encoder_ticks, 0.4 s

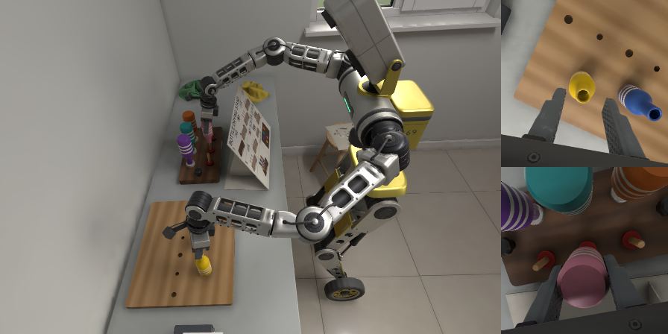R joints 99 24 -124 54 -69 61 25, 630 -238 172, 20 0 -98, 0 -100 0, 43. L joints 70 39 -60 59 -118 86 29, 605 352 175, 20 5 -98, 26 -97 0, 42. Torso joints 423. Base. Camera 405 803 1003, 3 -69 -73, -100 1 -5
3178,2320,632,2659,1261,2740,2335,43,2846,2492,1370,2721,705,3028,2382,42,423,0,0,2048

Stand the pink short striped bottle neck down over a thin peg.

3168,2317,632,2653,1259,2733,2334,33,2835,2491,1368,2719,703,3015,2383,42,423,0,0,2048
